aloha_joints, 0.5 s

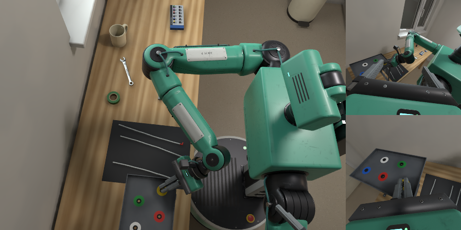R joints 94 -4 -90 120 -140 96 97, 431 190 344, 73 34 -60, 43 -90 1, 5. L joints 15 68 75 139 -37 89 21, 204 317 596, 53 -77 -35, -81 -58 6, 110. Torso joints 618. Camera 462 369 1364, -5 -40 -92, -100 -2 6
[0.257, 1.194, 1.302, 2.423, -0.646, 1.548, 0.375, 1.00, 1.637, -0.070, -1.578, 2.094, -2.444, 1.667, 1.690, 0.04, 0.618]

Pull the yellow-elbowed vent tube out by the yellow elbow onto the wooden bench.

[0.258, 1.193, 1.302, 2.423, -0.646, 1.548, 0.375, 1.00, 1.749, -0.069, -1.378, 2.054, -2.266, 1.727, 1.587, 0.00, 0.618]
